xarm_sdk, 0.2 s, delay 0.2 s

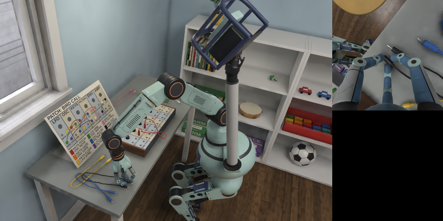R 381 358 758, -26 3 -96, 96 -8 -27, 17, tips 0 -17 147, 14 8 146, -15 8 147. Base. Camera 166 1193 1787, 6 -81 -58, -99 -12 7
arm.set_servo_cartesian([380.6, 358.5, 757.6, -164.6, -0.3, 85.3])
arm.set_gripper_position(104)
arm.move_thumb(0.0, -16.8, 146.6)
arm.move_index(14.2, 8.4, 146.3)
arm.move_middle(-14.6, 8.2, 146.7)
base.move(0.0, 0.0, 0.0)

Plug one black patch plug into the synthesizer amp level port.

arm.set_servo_cartesian([380.3, 358.1, 755.0, -164.7, -0.2, 85.4])
arm.set_gripper_position(0)
arm.move_thumb(0.0, -17.7, 147.4)
arm.move_index(-0.1, -0.1, 141.2)
arm.move_middle(0.8, -0.4, 141.0)
